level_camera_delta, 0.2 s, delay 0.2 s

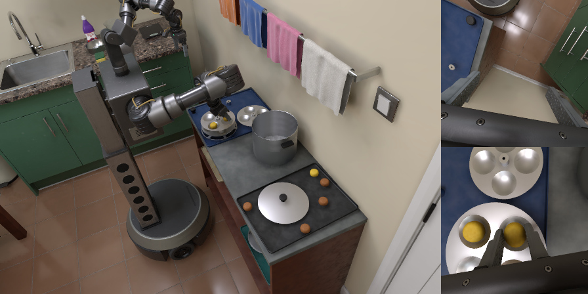R -100 1078 1340, 34 91 25, 58 0 -81, 34. L -338 876 1741, 0 100 0, -53 0 85, 110. Base. Camera 1184, -9 69 72, 99 12 0

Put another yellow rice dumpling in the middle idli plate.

R500513500500500500499 L500500500 B500500500
